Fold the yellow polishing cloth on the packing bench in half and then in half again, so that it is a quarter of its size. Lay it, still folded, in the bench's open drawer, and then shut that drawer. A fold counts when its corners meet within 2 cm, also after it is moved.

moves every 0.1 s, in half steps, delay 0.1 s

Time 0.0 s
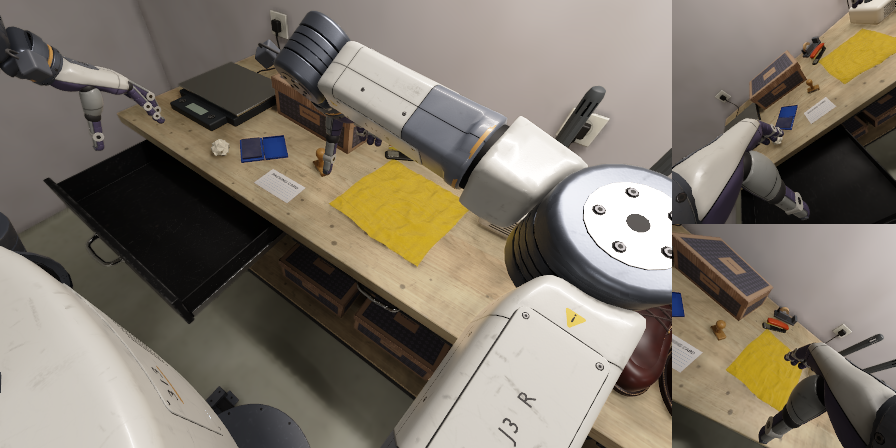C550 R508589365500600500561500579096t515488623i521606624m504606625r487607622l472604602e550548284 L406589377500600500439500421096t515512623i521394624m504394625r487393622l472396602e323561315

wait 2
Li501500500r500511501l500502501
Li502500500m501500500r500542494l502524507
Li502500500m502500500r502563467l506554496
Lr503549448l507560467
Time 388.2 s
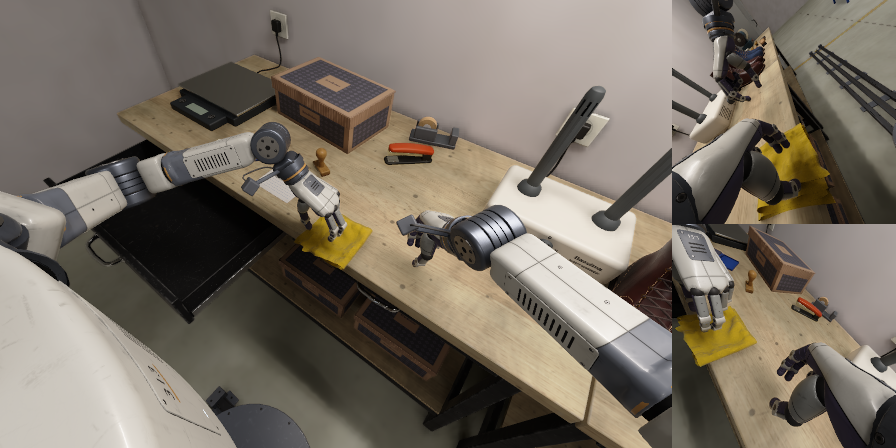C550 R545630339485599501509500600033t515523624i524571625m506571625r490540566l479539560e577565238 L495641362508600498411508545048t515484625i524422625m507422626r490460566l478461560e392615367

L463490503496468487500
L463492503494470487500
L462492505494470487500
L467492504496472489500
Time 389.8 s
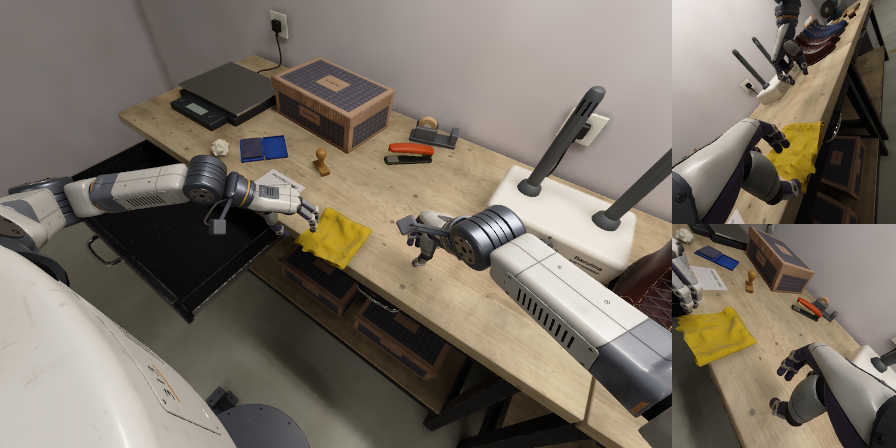C550 R545630339486599501509500600033t515523624i524571625m506571625r490540566l479539560e577565238 L484640359533594507407534485048t515484624i524422625m507422626r490460566l478461560e364617354

L512516478504468487500
L511518484504468487500
L508526489504470489500
L505532495504476491500
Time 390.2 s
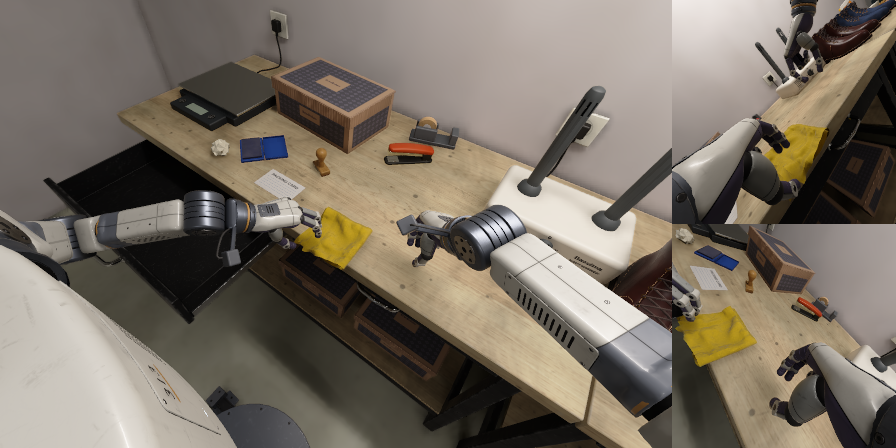C550 R545630339485599501509500600033t515523624i524571625m506571625r490540566l479539560e577565238 L487643355540590517417543465048t515484624i524422625m507422626r490460566l478461560e367631343

L506540501503486494500
L509544504
L513530508
L517514509
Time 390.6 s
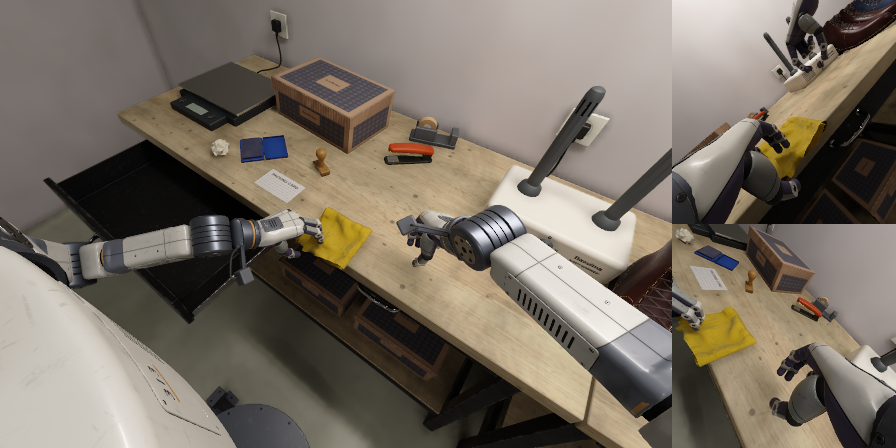C550 R545630339486599501509500600033t515523624i524571625m506571625r490540566l479539560e577565238 L488651356541589522422547459048t515484624i524422625m507422626r490460566l478461560e368640332

L516504511
L517500509
L511494506
L506488503
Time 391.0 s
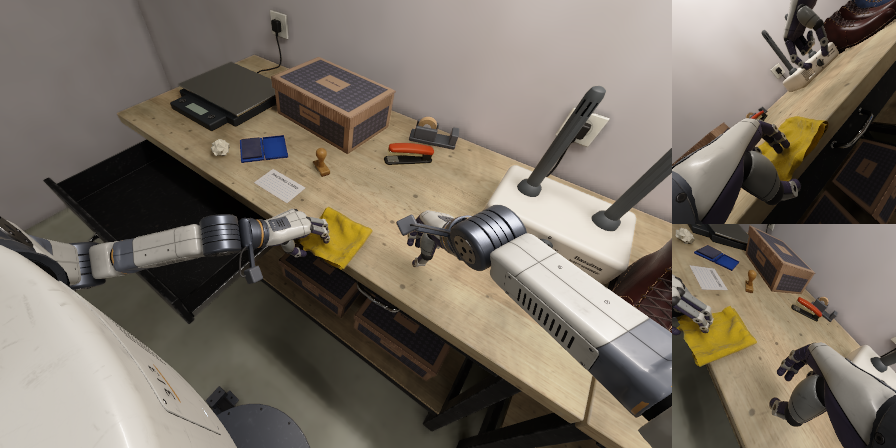C550 R545631339486599501509500600033t515523624i524571625m506571625r490540566l479539560e577565238 L492652358541589522421547459048t515484624i524422625m507422626r490460566l478461560e372641333

L502484502
L500484502e501494514
L502484502
L506484503
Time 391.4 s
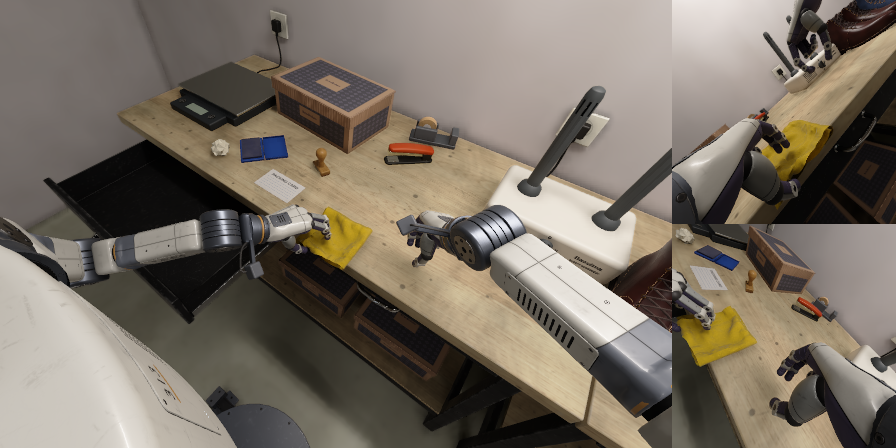C550 R545631339486599501509500600033t515523624i524571625m506571625r490540566l479539560e577565238 L492649358541588522421547459048t515484624i524422625m507422626r490460566l478461560e373640335

L508484503
L509488504
L506492503
hold
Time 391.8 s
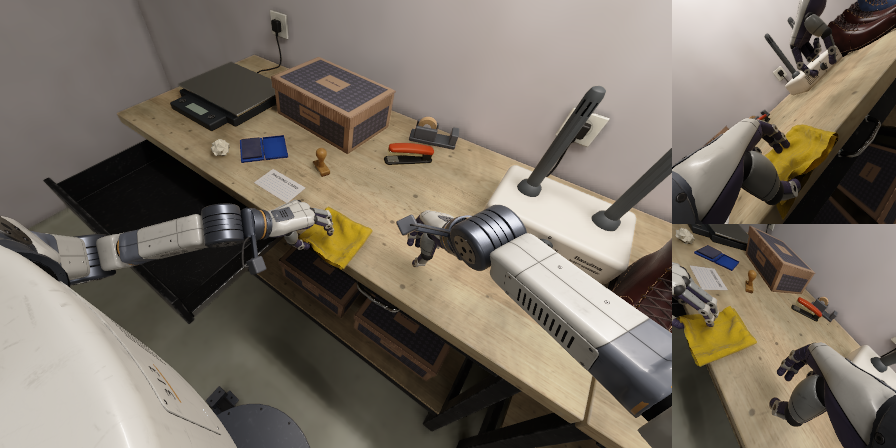C550 R545630339486599501509500600033t515523624i524571625m506571625r490540566l479539560e577565238 L494646359541588522421547459048t515484624i524422625m507422626r490460566l478461560e375640337

hold
hold
L496504497503500492500
L492506497507500485500
L491506496510500479500
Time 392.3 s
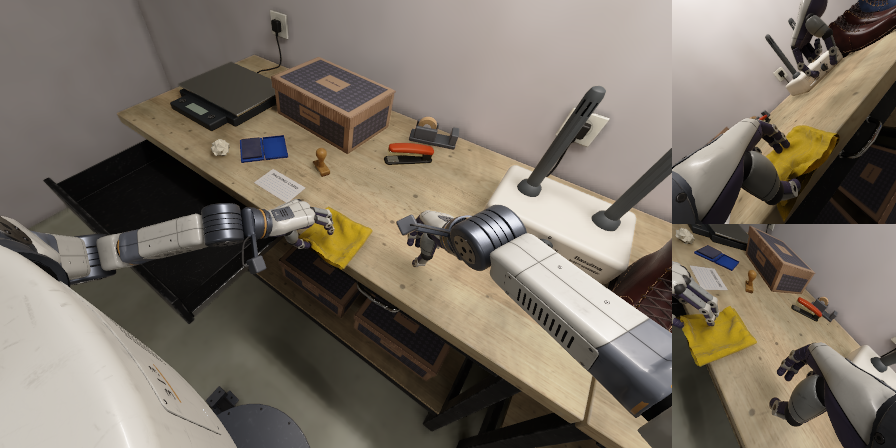C550 R545631340486599501509500600033t515523624i524571625m506571625r490540566l479539560e577565238 L494646359543588522422548460048t515484624i524422625m507422626r490460566l478461560e375640336

L494504499510500479500
L502502502509500481500
L509498508509500485500
L513494508
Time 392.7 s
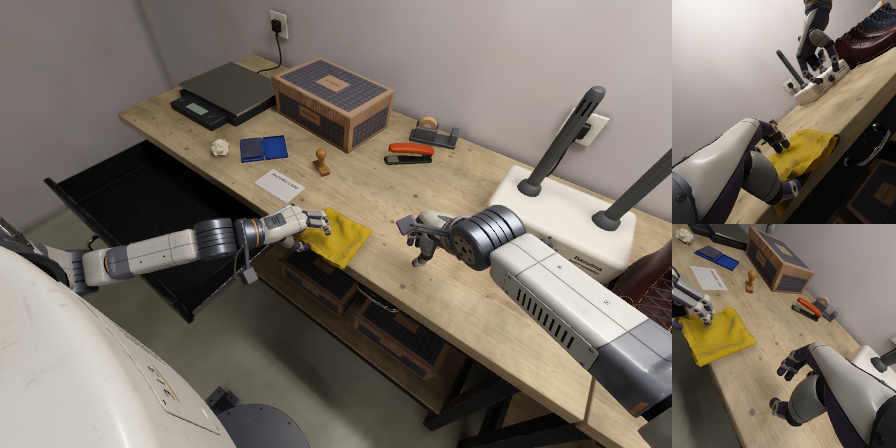C550 R545630339486599501509500600033t515523624i524571625m506571625r490540566l479539560e577565238 L493646359555579528430561463048t515484624i524422625m507422626r490460566l478461560e369643328

L513492508
L505490505
L500490500
L498492500
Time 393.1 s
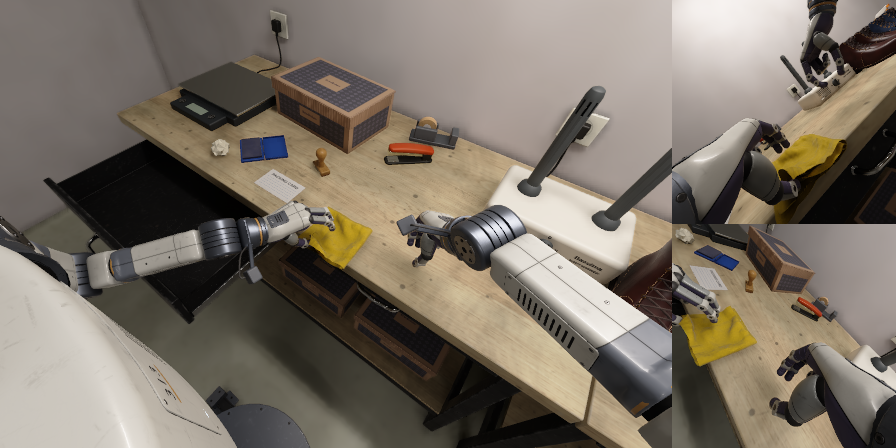C550 R545631339486599501509500600033t515523624i524571625m506571625r490540566l479539560e577565238 L495645361557577530432564465048t515484624i524422625m507422626r490460566l478461560e371644328

L500496500
hold
hold
hold
L496496497
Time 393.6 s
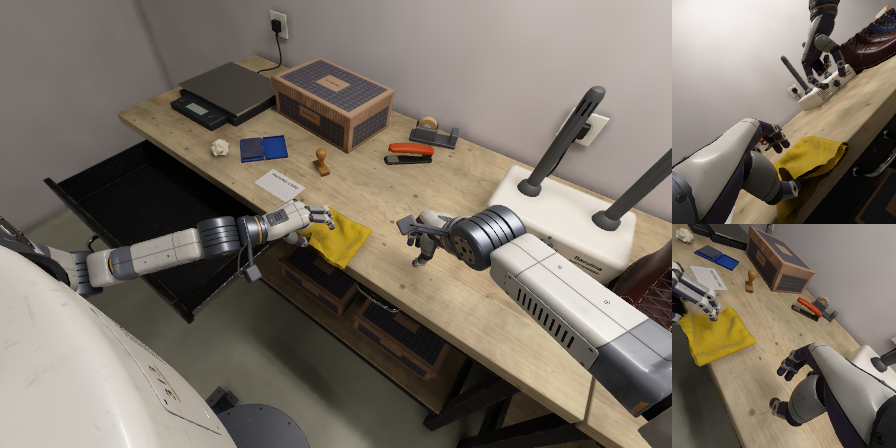C550 R545631340486599501509500600033t515523624i524571625m506571625r490540566l479539560e577565238 L495643361557577530432564465048t515484624i524422625m507422626r490460566l478461560e371643329

L493494495
L489494492
L490496490
L489496492
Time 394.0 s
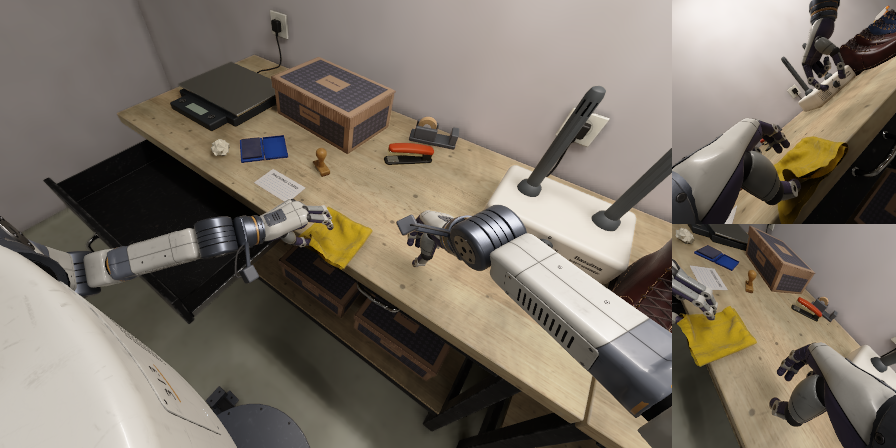C550 R545631340486599501509500600033t515523624i524571625m506571625r490540566l479539560e577565238 L494643360557577530432564465048t515484624i524422625m507422626r490460566l478461560e370643328

L493496495
L496498497
hold
hold
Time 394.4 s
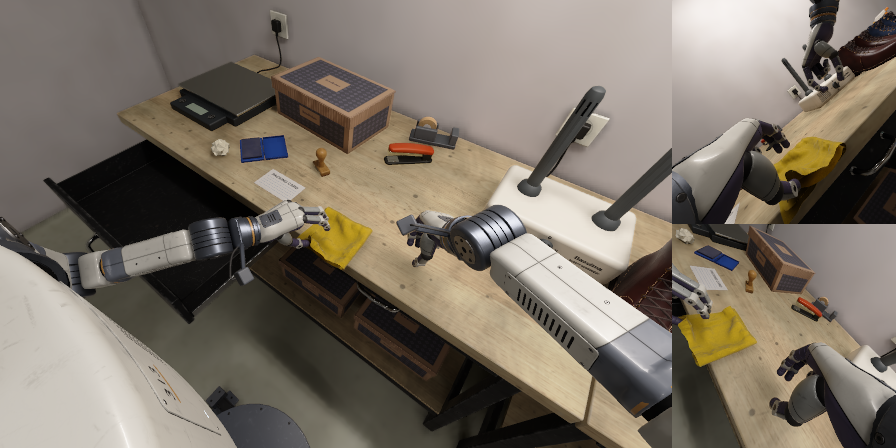C550 R545631339486599501509500600033t515523624i524571625m506571625r490540566l479539560e577565238 L492642358557577530432564465048t515484624i524422625m507422626r490460566l478461560e368643327

hold
L500504498501514496500
L500506498503526492500
L500506498504532491500
L505504497502534490500
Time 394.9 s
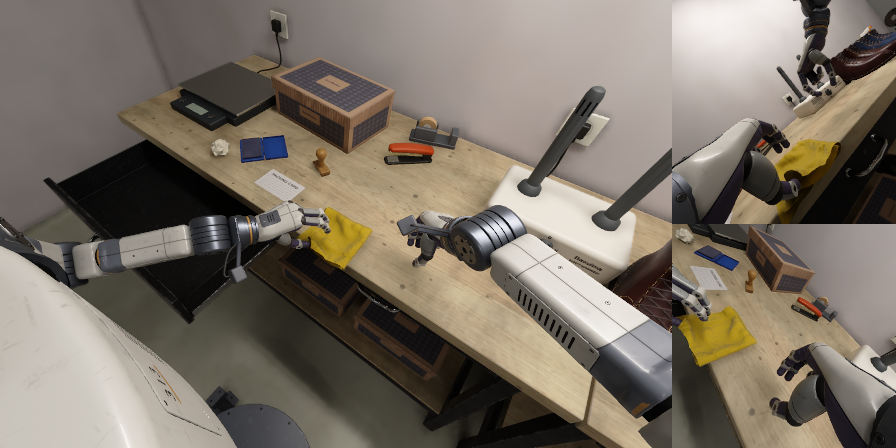C550 R545630339486599501509500600033t515523624i524571625m506571625r490540566l479539560e577565238 L493642358563574524430567474048t515484624i524422625m507422626r490460566l478461560e365639331

L511502496501532492500
L514500499501528494500
L514500499501522496500
L512500500500518498500
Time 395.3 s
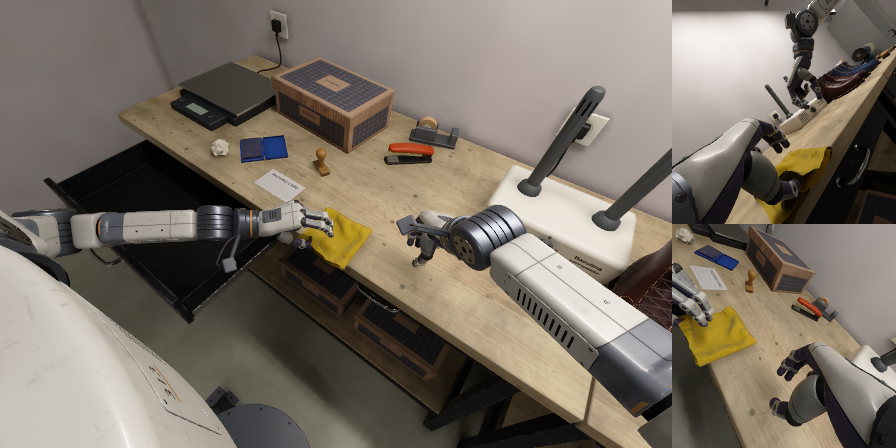C550 R545631339486599501509500600033t515523624i524571625m506571625r490540566l479539560e577565238 L495643356570571510430571490048t515484624i524422625m507422626r490460566l478461560e362627344

L508500499
hold
hold
hold
L503498496500506502500t500495500i500505500m500505500
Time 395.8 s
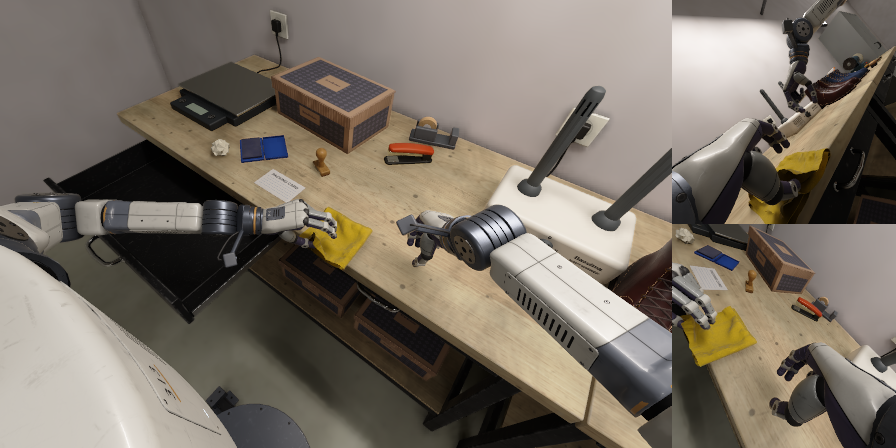C550 R545630339486599501509500600033t515523624i524571625m506571625r490540566l479539560e577565238 L496643356571570506430571494048t515484624i524422625m507422626r490460566l478461560e364622350

L503500496500508502500
L498502500500506502500t500495500i500505500m500506500
L496504499t500496500i500504500m500506500
L494504497t500496500i500504500m500506500
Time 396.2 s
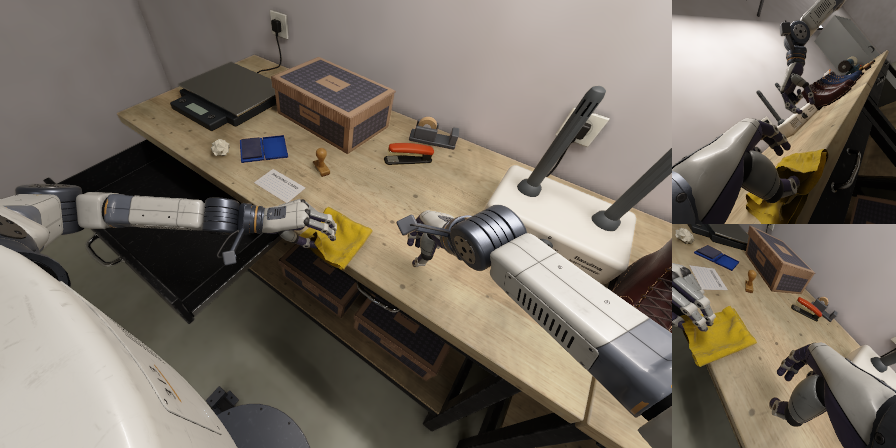C550 R545631340486599501509500600033t515523624i524571625m506571625r490540566l479539560e577565238 L497643356570571503429570497038t515480625i524427625m507427626r490460566l478461560e364619353

L494504497t500496500i500504500m500506500
L496504499t500495500i500504500m500506500
L496504501t500495500i500504500m500506500
L496506501t500495500i500504500m500506500
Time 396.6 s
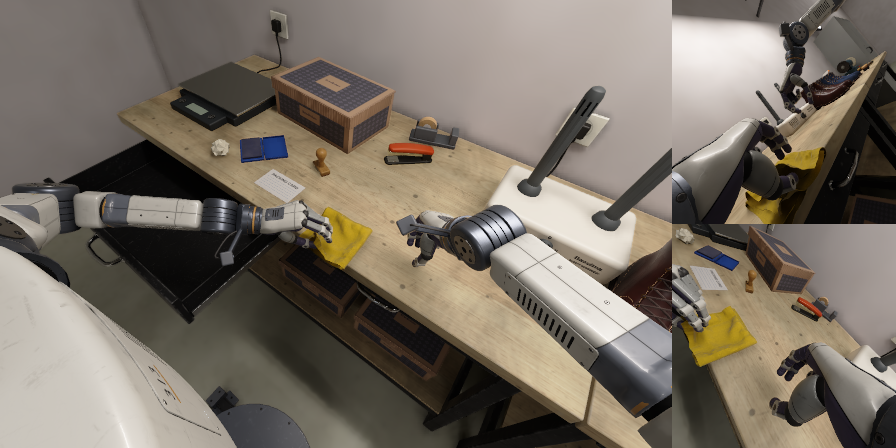C550 R545630339486599501509500600033t515523624i524571625m506571625r490540566l479539560e577565238 L496644355570571503429570497027t515475625i524432625m507435626r490460566l478461560e363618353

L494506499t500495500i500504500m500506500
L494506499t500495500i500504500m500506500
L496504499t500495500i500504500m500506500
L496504501t500495499i500504500m500506499
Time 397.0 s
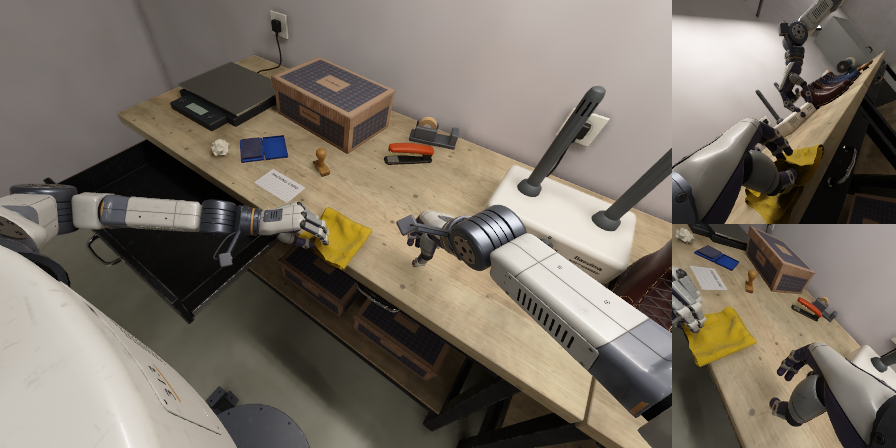C550 R545631339486599501509500600033t515523624i524571625m506571625r490540566l479539560e577565238 L495645355570571503429570497014t515469625i524437625m507443626r490460566l478461560e362618352

L496504501t500495499i500505500m500506499
L496504499t500495500i500505500m500506500
L496504499i500505500m500505500
L494504499t500497500i500505500
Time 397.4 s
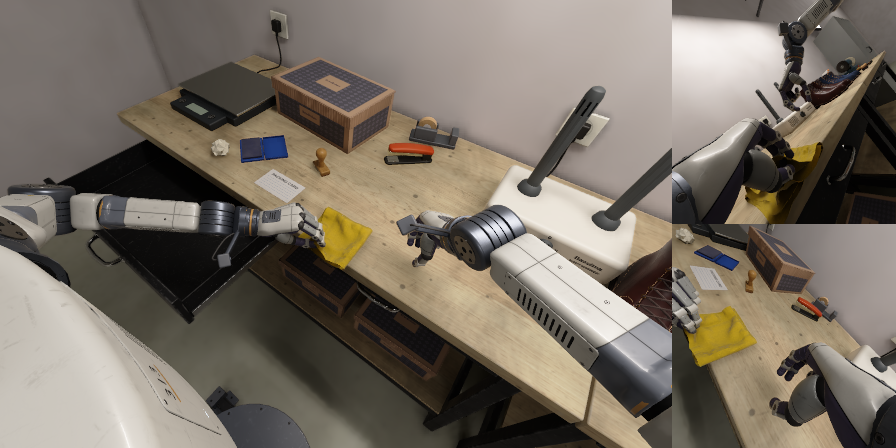C550 R545631339486599501509500600033t515523624i524571625m506571625r490540566l479539560e577565238 L494646355570571503429570497001t515463624i524443625m507450625r490460566l478461560e362618352

L494506501t500494500i500505500
Li500505500
Lt500492499i500505499
L500500500t500492499i499505499
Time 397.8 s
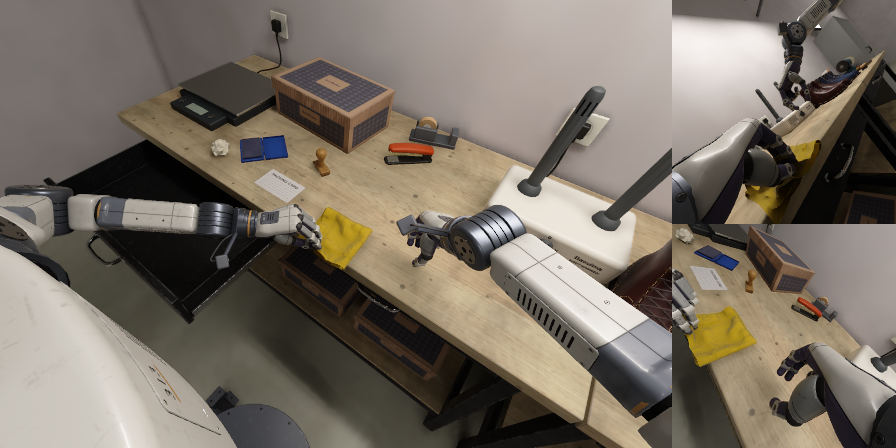C550 R545630339486599501509500600033t515523624i524571625m506571625r490540566l479539560e577565238 L493647355570571503429570497000t515461626i524448626m507450627r490460566l478461560e361618351

Lt500493498i499503499m499505498
Lt500489496i498505498m498508496r500500498l501499498
Lt501485494i497507497m498509495r500500497
Li498506498r500500497l501500497
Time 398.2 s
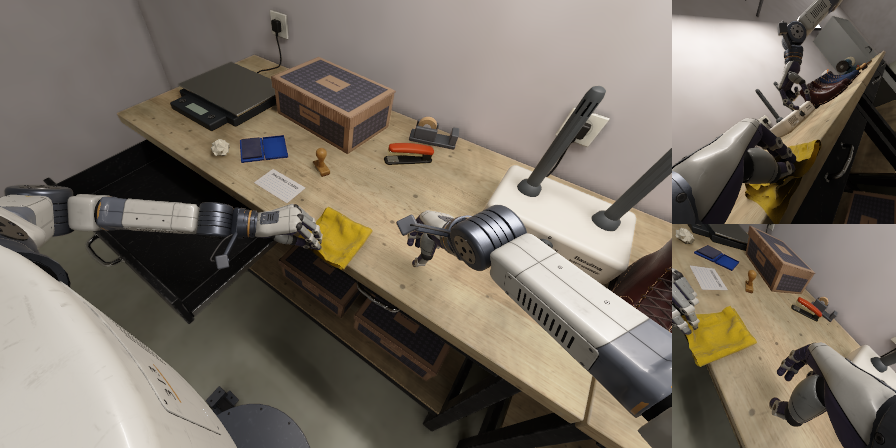C550 R545631339486599501509500600033t515523624i524571625m506571625r490540566l479539560e577565238 L493647355570571503429570497000t515460626i524450625m507450627r490460566l479461559e361618351

Lr500500497l501500497
Lr500500497
Lr500500497l500500498
Lr500500497l500500498
